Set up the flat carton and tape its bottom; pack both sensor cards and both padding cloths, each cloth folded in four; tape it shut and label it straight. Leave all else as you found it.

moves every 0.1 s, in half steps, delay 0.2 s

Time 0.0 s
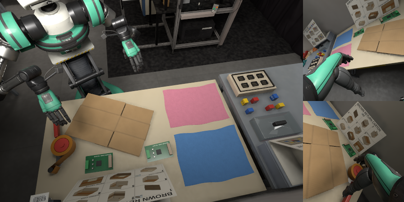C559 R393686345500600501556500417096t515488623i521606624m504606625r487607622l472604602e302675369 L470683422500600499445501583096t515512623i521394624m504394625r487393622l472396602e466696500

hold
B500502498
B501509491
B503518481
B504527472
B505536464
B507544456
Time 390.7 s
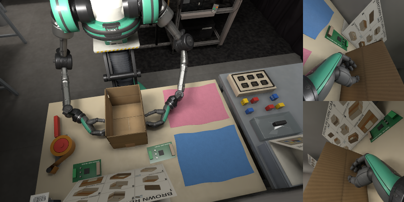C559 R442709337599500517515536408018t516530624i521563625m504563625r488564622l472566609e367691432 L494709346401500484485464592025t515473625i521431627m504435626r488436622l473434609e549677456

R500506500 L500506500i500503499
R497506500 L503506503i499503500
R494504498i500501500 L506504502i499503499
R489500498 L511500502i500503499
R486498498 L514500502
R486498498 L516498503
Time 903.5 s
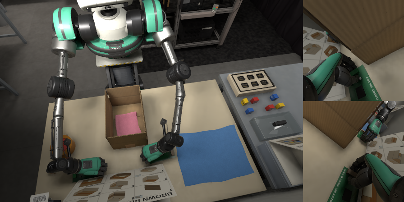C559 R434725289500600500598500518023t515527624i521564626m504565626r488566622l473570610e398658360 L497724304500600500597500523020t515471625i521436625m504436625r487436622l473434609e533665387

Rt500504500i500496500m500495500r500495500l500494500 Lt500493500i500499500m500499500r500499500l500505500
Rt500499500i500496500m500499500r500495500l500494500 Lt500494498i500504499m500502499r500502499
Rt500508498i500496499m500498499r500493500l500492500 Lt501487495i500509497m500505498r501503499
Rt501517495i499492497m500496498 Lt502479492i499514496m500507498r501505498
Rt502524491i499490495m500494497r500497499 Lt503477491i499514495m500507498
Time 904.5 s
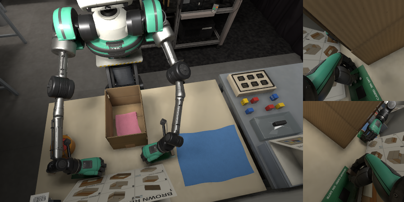C559 R434725289500600500598500518010t517533624i521559625m504557625r487555622l473554609e398658360 L497724304500600500597500523011t515466624i521440625m504440625r488440621l473443609e533665387

hold
R499498504 L502498501
R498494511 L502494501
R497490516 L500486500
R497486513 L500478500
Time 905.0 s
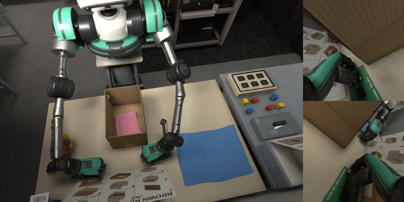C559 R434725289500600500598500518010t517532624i522558626m504557625r488555622l473553609e396659360 L497724304500600500597500523011t515466624i521440625m504440625r487440621l473443609e533665387

R498480509 L500474500
R499476507t499522492 L500474500
R500472506 L500472500
R499470504 L500472500
R500468503 L500472500t501477491
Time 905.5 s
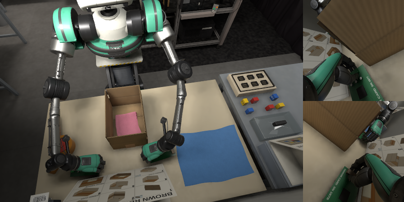C559 R433721292500600500598500518010t517532624i522558626m504557625r488555622l473553609e388665363 L497719304500600500597500523011t516466624i521440625m504440625r487441621l473443609e535663388

R500470503 L500474500
R499476502 L500480500
R500480500 L499486502
L499492502
hold
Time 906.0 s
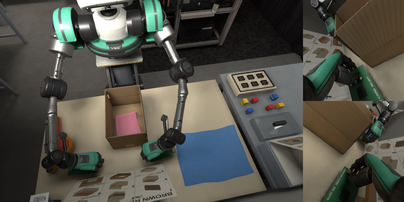C559 R433714293501600500598499518010t516532624i522558626m504557625r488555622l473553609e385664364 L497712304500600500597500523011t515466624i521440625m504440625r487441621l473443609e536661388

Rt498522492m501495498
hold
R499496502 L500496500
R499482502 L502486501
R496466502e487488497 L502472501
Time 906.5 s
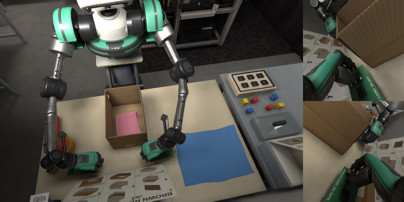C559 R433713293501600500598499518010t516532624i522557626m504557625r488556622l473553609e385664363 L497712304500600500597500523011t515466624i521440625m504440625r487441621l473443609e537661388

R495446503e480482496 L504458501
R493432508 L504446501e515476498
R495426509 L509442502e517474499
R496426510 L510442504e514476499
R496424510502506501500 L513442503500496500500
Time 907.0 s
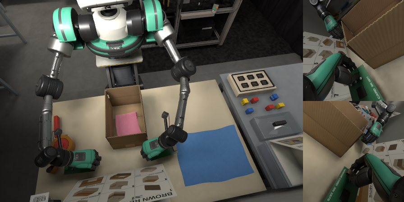C559 R432703293500600500598500518010t516532624i522557626m504557625r488556622l473553609e381661363 L498704304500600500597500523011t515466624i521440625m504440625r487441621l473443609e539658388

R498420511500512500500 L515442505500492500500t500477491m501505497
R500416516500520500500 L519440509500486500500
R501414520500524500500 L524438513500484500500
R500424521500526500500 L527442515500482500500
R503440521500526500500 L528452516500482500500
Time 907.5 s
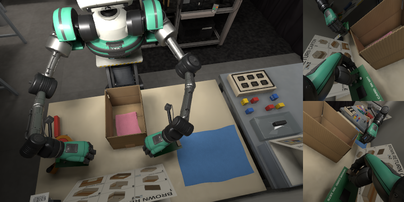C559 R431683296500600500599500510010t516532624i522557626m504557625r487556622l473553609e376658363 L501689305500600499596500528011t515466624i521440625m504440625r487441621l473443609e544653389

R507466522501528498500m500495498r501496498 L527466518500482500500
R512484526501532498500 L527476518502482501500
R522494530500534500500 L530482521502482501500
R532494533500534500500 L531482522500482500500
R542494537500534500500 L533484523500482500500e534492535
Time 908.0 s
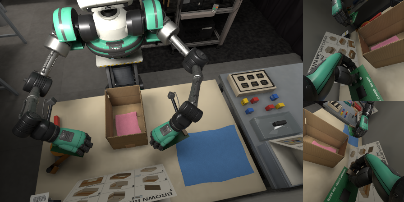C559 R433670302501600500599499485010t516532624i522557626m504557625r488556622l473553609e369659366 L508678309500600499590500544011t515466624i521440625m504440625r487441621l473443609e553651395

R547496541502534501500 L533488526500480500500
R552496540500534500500 L533490526501480498500
R557496541500534500500 L533490526501482498500
R557496539500534500500 L532488528500482500500
R557498539500534500500 L532490528500482500500
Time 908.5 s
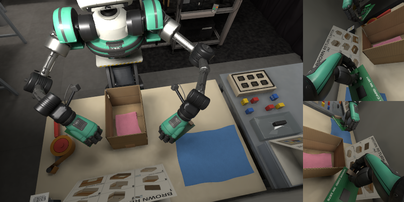C559 R444669311500600500589500455010t516532624i522557626m504557625r488556622l473553609e367662368 L517674315500600499581500558011t515466624i521440625m504440625r487441621l473443609e561650404

R552498537500534500500 L530490526500482500500
R549498535500534500500 L530490526502482501500
R548500531500534500500 L527488526500480500500
R546502529500534500500 L527490526500480500500
R544504528500534500500 L527490526500480500500
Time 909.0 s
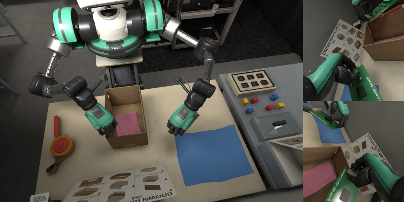C559 R458668321500600500571500430010t516532624i522557626m504557625r488556622l473553609e374664366 L525672322500600499570500571011t515466624i521440625m504440625r487441621l473443609e568649414

R544504528500534500500e543496487 L526490528501480498500
R546506527500534500500 L526490528501480498500
R544506525500534500500 L525490527500482500500
R541506523500530500500 L523490525500482500500
R535508520500526500500 L517492523500484500500
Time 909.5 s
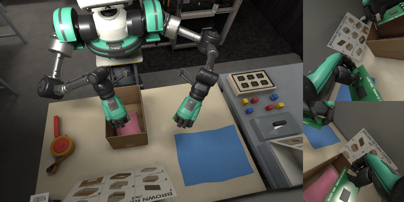C559 R470670328500600500547500412010t516532624i522557626m504557625r488556622l473553609e385664363 L532670329501600500556500583011t515466624i521440625m504440625r487441621l473443609e573646423

R527506515500520500500 L514494517502488501500
R519504509500514500500 L509496511502492501500
R509500502500508500500 L505498507
R503500503 L500500503
hold
